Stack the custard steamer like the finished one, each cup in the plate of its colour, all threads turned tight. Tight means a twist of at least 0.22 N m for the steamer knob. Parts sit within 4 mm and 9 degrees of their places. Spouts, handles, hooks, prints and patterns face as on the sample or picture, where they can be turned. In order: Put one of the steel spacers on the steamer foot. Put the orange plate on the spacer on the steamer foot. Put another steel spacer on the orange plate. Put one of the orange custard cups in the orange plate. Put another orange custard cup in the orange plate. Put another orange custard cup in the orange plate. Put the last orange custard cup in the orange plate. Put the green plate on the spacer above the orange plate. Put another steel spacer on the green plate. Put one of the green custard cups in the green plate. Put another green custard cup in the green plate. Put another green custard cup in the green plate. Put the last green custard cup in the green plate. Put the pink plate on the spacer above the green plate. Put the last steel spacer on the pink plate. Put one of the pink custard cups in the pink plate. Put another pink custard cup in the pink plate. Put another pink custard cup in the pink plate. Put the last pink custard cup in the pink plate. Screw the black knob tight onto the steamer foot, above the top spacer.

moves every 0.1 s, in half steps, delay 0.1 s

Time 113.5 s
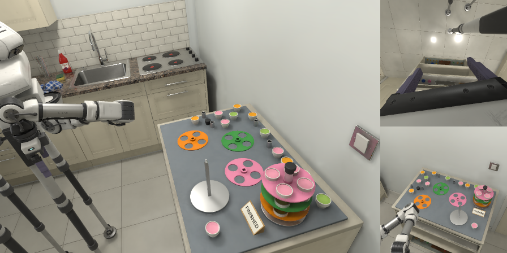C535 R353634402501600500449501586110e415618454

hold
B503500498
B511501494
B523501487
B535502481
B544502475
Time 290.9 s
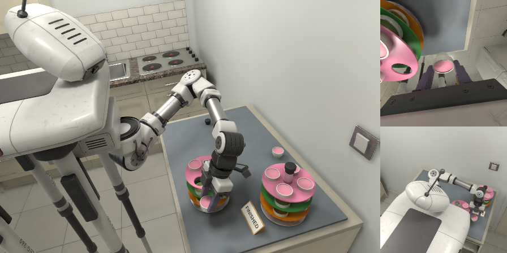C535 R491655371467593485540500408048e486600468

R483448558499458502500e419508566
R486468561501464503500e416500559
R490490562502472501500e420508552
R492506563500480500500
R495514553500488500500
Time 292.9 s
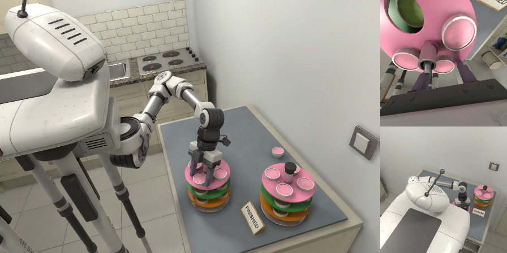C535 R487659393474593475568500427062e459608487

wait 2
R502486501
R503472503
R508452509
R514436515
R525434525e494488498
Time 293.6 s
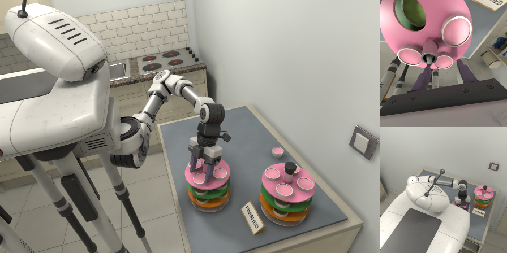C535 R488651394474593475568500427062e457604487

R537442535
R552460547500498500500
R562478554
R571496559503496497500
R578512563506494494500
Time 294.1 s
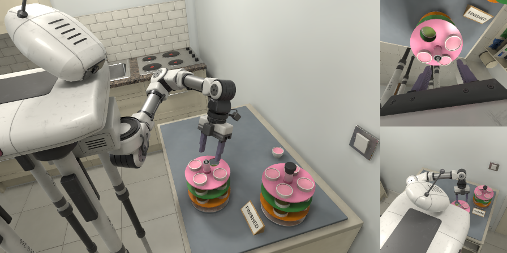C535 R501639406475593475569499428062e457604487

R581526562509494492500
R579534560511492491500
R578540557511492491500e520518498
R578544557509492490500e520520498
R579548555509490490500e520516496
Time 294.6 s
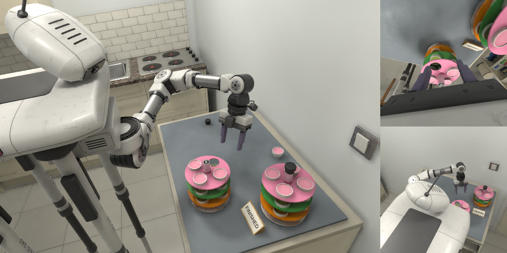C535 R523647422483597481574500433062e461608486

R578548551512490489500e523516495
R579550549512492489500e528512490
R579554549511492491500e531514489
R579556547511490491500e533518488
R578556545511490491500e534520486
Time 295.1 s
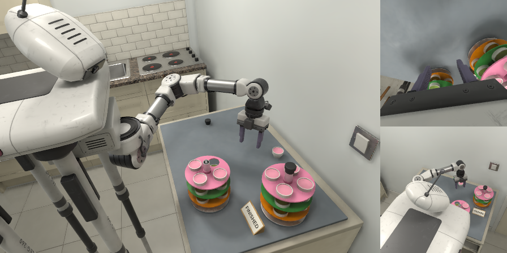C535 R542659435491599488579500439062e467611484

R578556545511492491500e537522483
R578558545511492491500
R579558543511492491500
R575558539509494492500
R570554536506496496500
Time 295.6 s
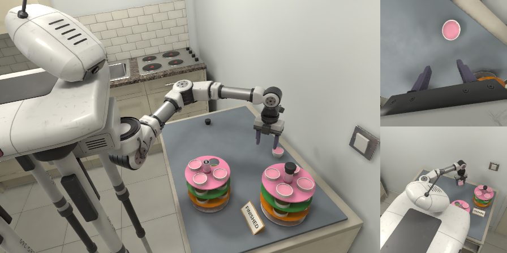C535 R563674447498600497584500446062e478617479

R563548533505496497500
R547536524503498497500
R531526514
hold
R506504500
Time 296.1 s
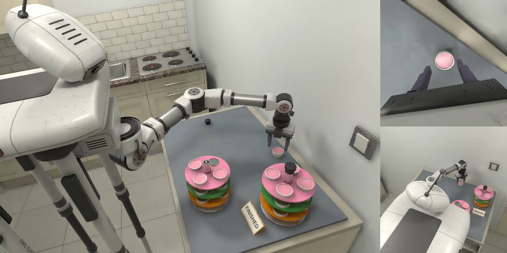C535 R578685455500600499586499448062e489624472

hold
hold
R500512500
R500524500
R500524500
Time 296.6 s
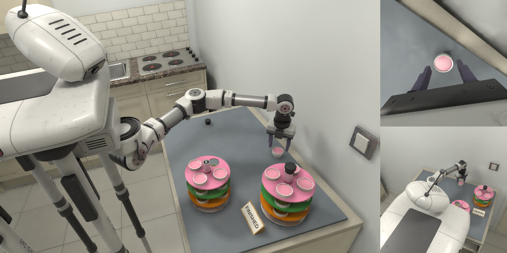C535 R578686455501600499585499448062e489624472

R500518500500500500460
R500514500500500500460
R500510500500500500460
R500504500500500500460
R500502500500500500460
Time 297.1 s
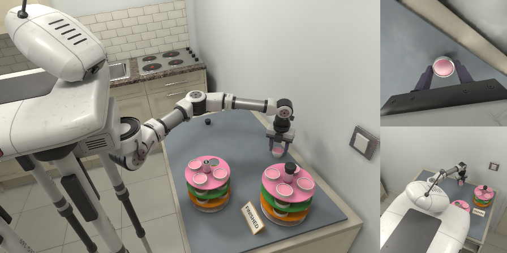C535 R578691455500600499585499448048e489627472

R500502500500500500490
R500502500500500500490
R500502500500500500490
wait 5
R500488500
R498472499
R495446496
R487426494
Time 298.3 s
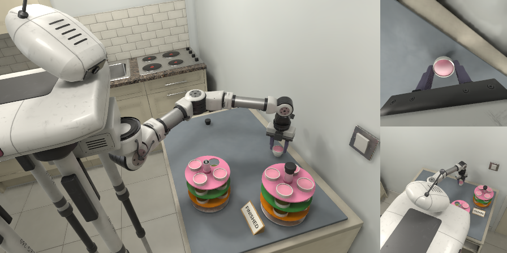C535 R578685454501600499585499448048e488624472

R475414487
R459414476
R441424468
R428438462
R419452457
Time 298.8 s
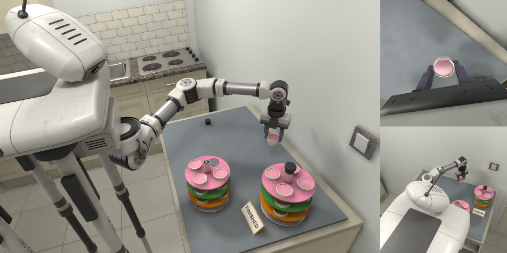C535 R567665449501600500585499448048e481613476

R412462452e446478529
R409468451
R409472451
R409470451
R409468451
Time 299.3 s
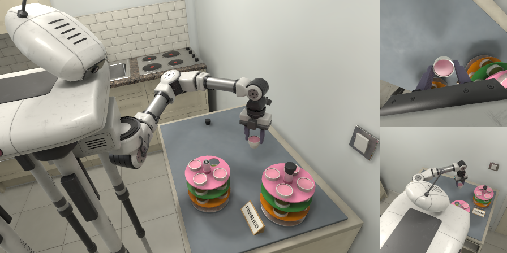C535 R540655435501600501585499448048e464604484

R409468451
R411470452
R409474451
R408482453e460488508
R414494455
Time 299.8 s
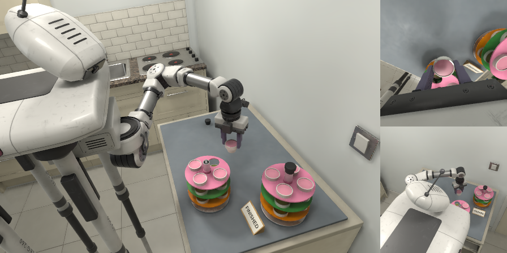C535 R518648423501600501585500448048e453598486

R425504461
R444508471
R464510480
R482506490
R495502496
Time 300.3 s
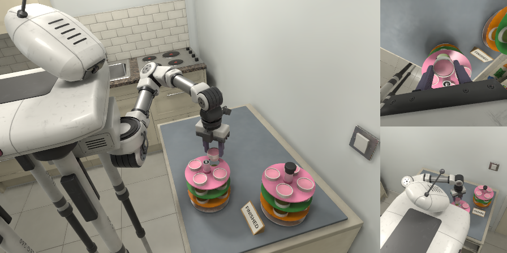C535 R502650416501600501585500448048e446597487

hold
hold
R500514500
R502528501
R501532503
R500530500
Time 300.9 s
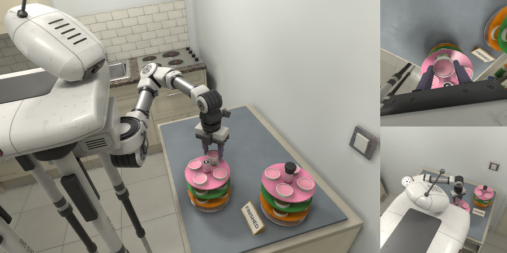C535 R502654416500600501585500448048e447598488

R500524500
R500516500
R500512500
R500508500500500500515
R500504500
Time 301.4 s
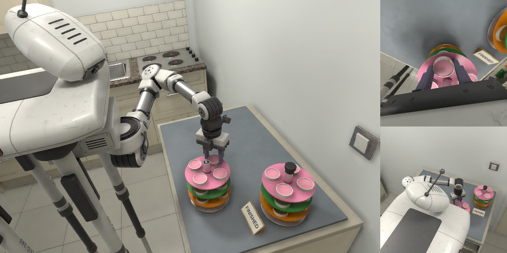C535 R502659416500600501585500448048e447600488

hold
R500502500
R500502500
hold
hold
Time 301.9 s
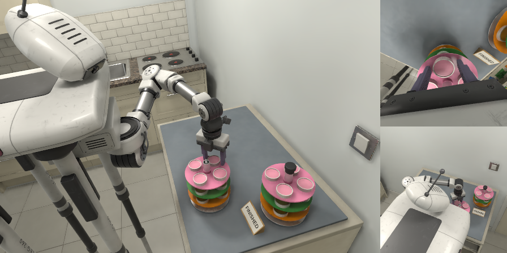C535 R502660416500600501585500448063e447600488

hold
R503486503
R505470510e493500502
R511462525
R518464542500500500488
R524476567
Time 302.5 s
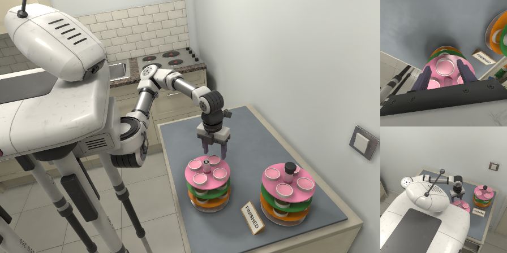C535 R504653419500600500585500448063e446600488

R528492587
R526508599
R525518605
R518524605
R512530605e460538512
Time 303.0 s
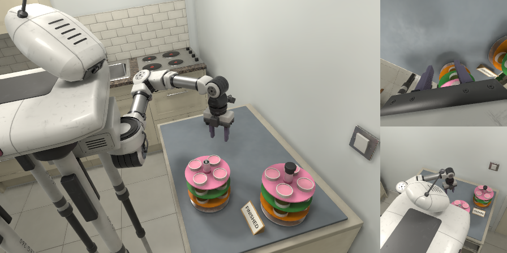C535 R511654447500600500585500448051e433607493

R506532605e461538510
R501532606e460532508
R493532605e458528505
R487530605e459528503
R481530603
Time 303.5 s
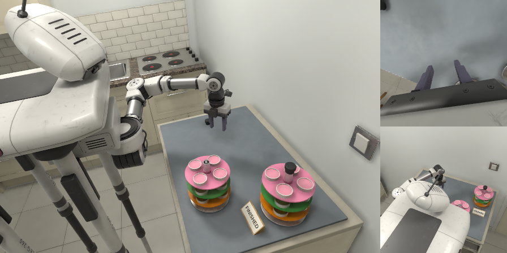C535 R511663476500600500585500448051e422617494

R477530602
R475530601
R475530603
R475532601
R476536599
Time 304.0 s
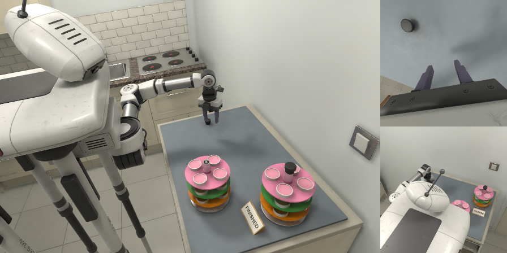C535 R504671505500600500585500448051e414622494

R482540599
R487544599
R494544589
R502540577
R507530557
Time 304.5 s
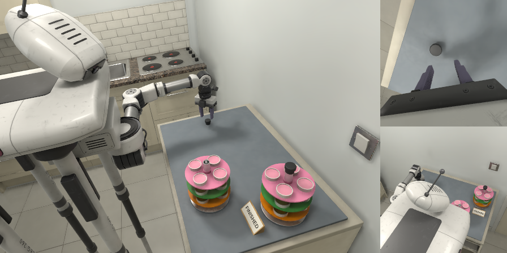C535 R501681528500600499585499448051e416627495

R505522535
R503510516
hold
hold
hold
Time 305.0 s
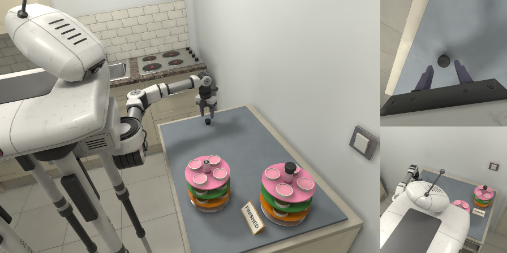C535 R502685535500600500585500448051e420629495

hold
R502514501
R502528501
R501532498
R501528498
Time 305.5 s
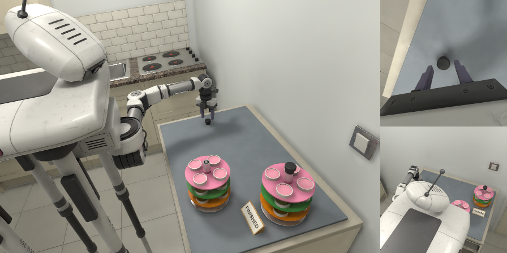C535 R502689535501600500586499448051e420631495

R500522500
R500516500501500498460
R500512500501500498460
R500510500500500500460
R500506500500500500460
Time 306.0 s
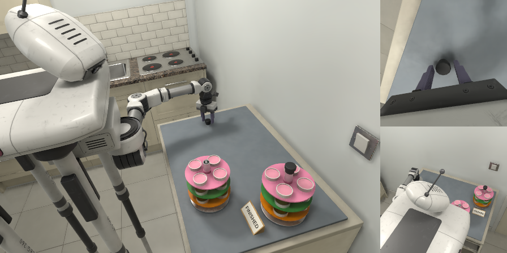C535 R502694535501600500586499448041e420633495

R500502500500500500465
hold
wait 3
R500490500
R499472497
R499448491e496480501
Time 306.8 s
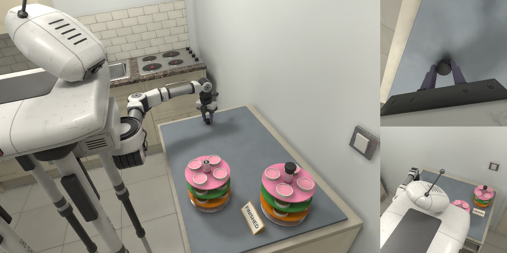C535 R502693535501600500586499448034e420633495

R499428483e494472500
R499418466
R497418446
R496428427499498502500
R496440415499496502500
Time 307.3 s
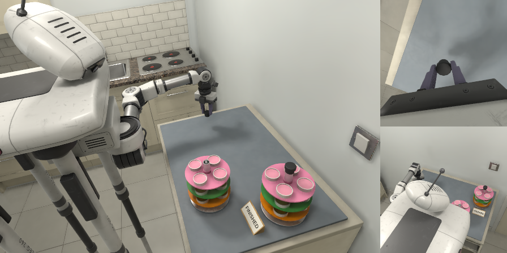C535 R502671523501600501586500448034e415623495

R497454406498494499500
R496462402498492499500
R495466399497492501500
R496468398497494501500
R496470398498492499500
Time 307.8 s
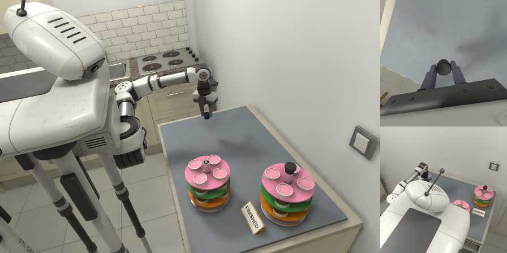C535 R500661499500600501588500453034e410617493

R493470399500492500500
R495466399500492500500
R496464398497494501500
R495462399497494501500
R495462399498492499500e521470494
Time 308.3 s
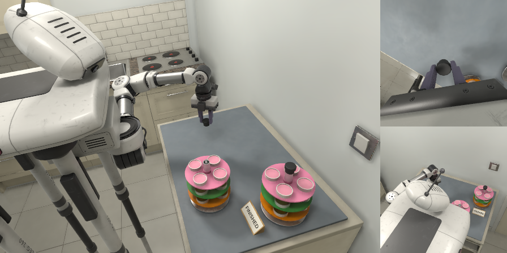C535 R498651469500600501592500460034e411607491

R497462400498492499500e527468494
R497462400498492499500e532462492
R496464398498492499500
R494470395497494501500
R496474396497494501500e551458487
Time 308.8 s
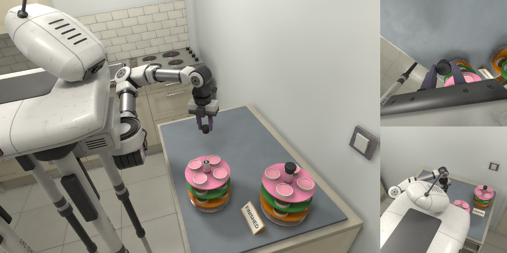C535 R497643444501600501594500466034e417599489

R496480396498494499500e567482495
R495486393498494499500e589502500
R497494394e595496493
R498502405499496502500e589488485
R495506418e585500484
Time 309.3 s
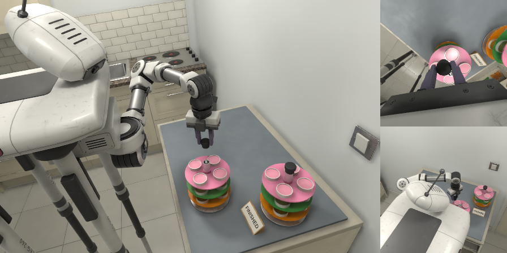C535 R495639416501600501595500470034e437593487

R496506442e561502488
R499504464498500499500e533496490
R499502483
hold
hold
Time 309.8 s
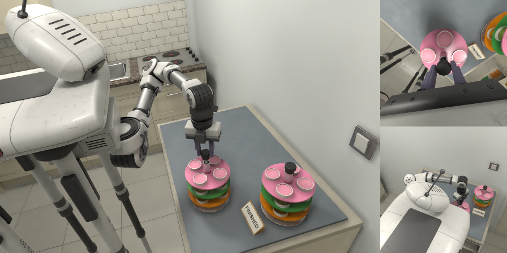C535 R494640404500600501596500471034e451592484

hold
R501510498
R501520498501500498500
R500520500
R499516502
R500514500
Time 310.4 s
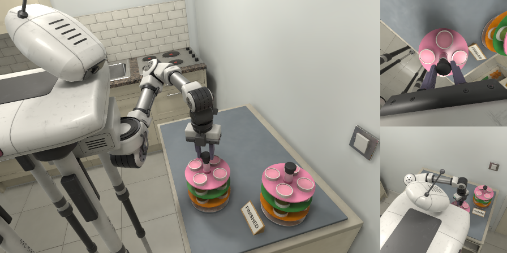C535 R494643404501600501596499471034e451592484

R501510498500504500500
R501508498500526500500
R501508498500554500500
R501508498500580500500e536558512
R501508498499598502500e545570511
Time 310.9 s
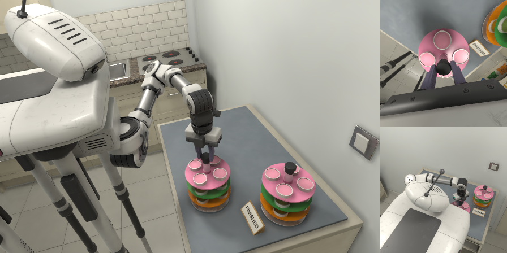C535 R494645405501600501588499453034e453596485

R501508498499606502500e532550506
R499508497500606500500e514524502
R499508497500606500500e506512502
R500508500501608503500e500500500
R500508500501608503500e498496499
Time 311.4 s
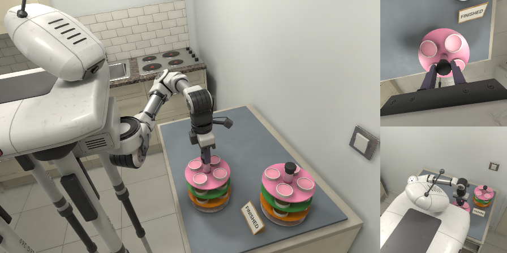C535 R494645405502600501513500401034e460606486

R500508500502608501500e500500500
R500508500502608501500e501504503
R500508500502606501500e500500500
R500508500502606501500e498496499
R500508500502608501500e506508502
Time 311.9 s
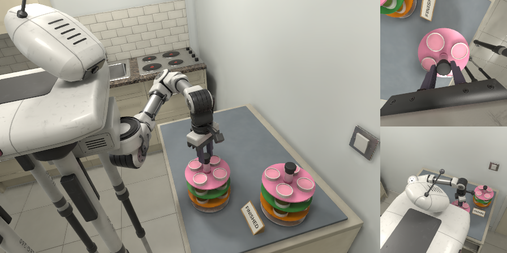C535 R494645404501600501418501443034e459605486

R502508501502608501500e506508502
R502508501500606500500e501502498
R502508501500606500500e499506502
R502508501500608500500e500504500
R502508501502608501500e500498500
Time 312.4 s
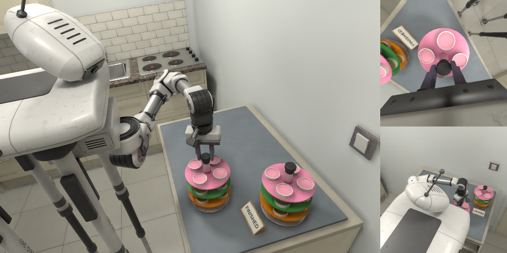C535 R494645404501600501404501529034e460606486

R502508501502606501500e498494499
R502508501500606500500e498500499
R503508499500608500500e502504501
R503508499502608501500e506506500
R503508499502606501500e508510501
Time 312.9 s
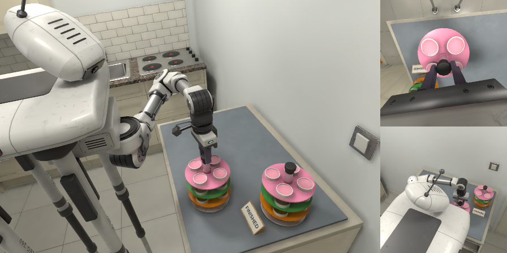C535 R494645404501600501472500596034e460605486

R503508499500606500500e504508499
R503508499500604500500e503504499
R503508499500588500500e503504499
R503508497500566500500e511516499
R503508497500536500500
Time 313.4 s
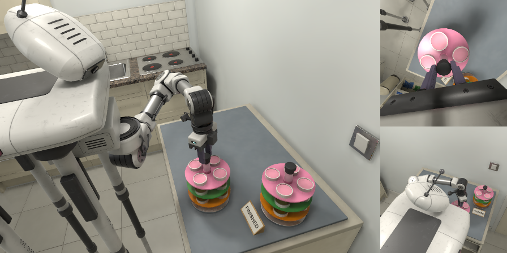C535 R494645405501600501561499580034e460607486

R503508497500514500500
hold
hold
R503508497500500500512
hold
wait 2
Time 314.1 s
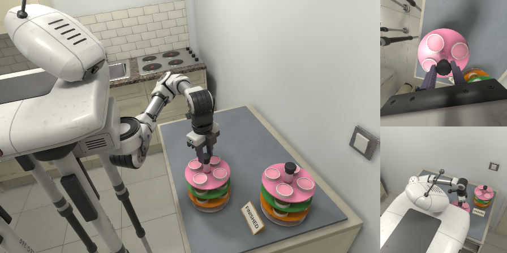C535 R494645405500600501573499569034e462608486

hold
hold
R497498501499496497500
R499496502499474497500
R501496503500446500500
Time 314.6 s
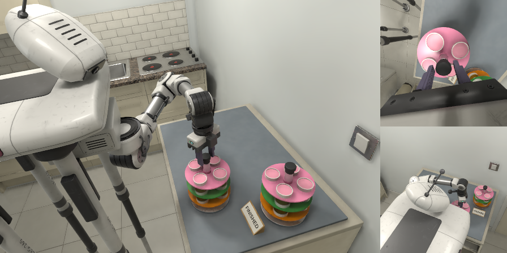C535 R494646404502600501570498571046e461608486

R499498502500420500500e466446495
R500498500500404500500
R500500500500396500500e471452493
R500500500498394499500e482478496
R500500500498396499500e492494499
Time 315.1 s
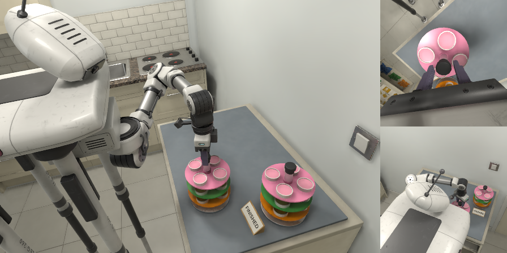C535 R494645404501600501495499600046e453596485

R500500500498396499500e500502500
R500500500500394500500e504504501
R500502500500394500500e500498500
R501502498498396499500e496496499
R501500498498396499500e502504501
